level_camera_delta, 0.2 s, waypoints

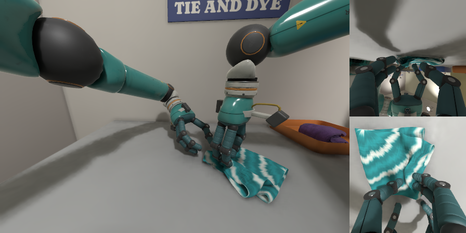R 133 177 247, -1 100 1, -79 0 -61, 19, tips 0 -18 145, 12 17 147, -12 17 146. L 83 176 303, 50 56 -66, 79 1 61, 50, tips 0 34 145, 12 -33 146, -12 -33 146. Base. Head 6 17. Camera 207, 0 29 96, 100 0 0

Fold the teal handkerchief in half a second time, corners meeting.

R500500500500500500491t500503500i500495500m500497500 L500500499500500500499t500500500i500500500m500500500 B500501500
